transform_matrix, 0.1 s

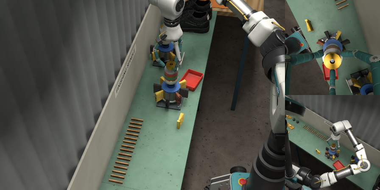R 468 -178 212, -1 1 -100, 48 -88 -1, 50, tips 0 -32 199, 27 15 199, -27 16 199. Camera 435 956 1195, 10 -69 -71, -99 -10 -4
matrix: 0.880 0.476 -0.008 0.468 0.476 -0.879 0.009 -0.178 -0.003 -0.012 -1.000 0.212; gripper: 0.050; thumb: 0.000 -0.032 0.199; index: 0.027 0.015 0.199; middle: -0.027 0.016 0.199

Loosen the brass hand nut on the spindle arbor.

matrix: 0.996 -0.089 -0.003 0.468 -0.089 -0.996 0.005 -0.178 -0.003 -0.004 -1.000 0.212; gripper: 0.051; thumb: 0.000 -0.033 0.200; index: 0.028 0.016 0.199
